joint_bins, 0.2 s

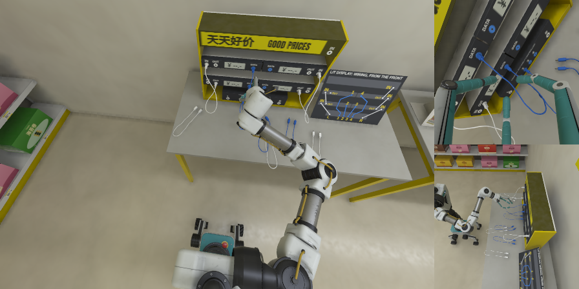R joints 88 28 -64 104 37 -92 -118, 801 -82 300, 79 0 -61, -61 -1 -79, 43, tips 0 -28 200, 24 14 199, -24 14 200. Torso joints 256. Base. Camera 148 3 960, 45 7 -89, 14 -99 0

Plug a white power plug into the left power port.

126 131 130 137 130 124 132 63 128 128 128 128 128 128 128 128 128 128 128 128 128
